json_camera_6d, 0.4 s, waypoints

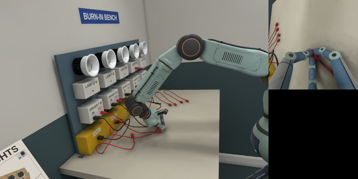R 149 190 1056, 60 46 66, -40 88 -26, 7, tips 0 -11 145, 12 3 145, -12 3 145. Base. Camera 1298, -13 -95 -27
{"arm": {"position": [0.149, 0.190, 1.056], "rotation": [0.696, 0.108, -0.710, -0.399, 0.880, -0.258], "gripper": 0.007, "thumb": [0.000, -0.011, 0.145], "index": [0.012, 0.003, 0.145], "middle": [-0.012, 0.003, 0.145]}, "base": [0.000, 0.000, 0.000]}

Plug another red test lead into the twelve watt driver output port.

{"arm": {"position": [0.148, 0.186, 1.055], "rotation": [0.699, 0.107, -0.707, -0.401, 0.877, -0.264], "gripper": 0.014, "thumb": [0.000, 0.009, 0.133], "index": [-0.017, -0.009, 0.125], "middle": [0.015, -0.008, 0.125]}, "base": [0.000, 0.000, 0.000]}
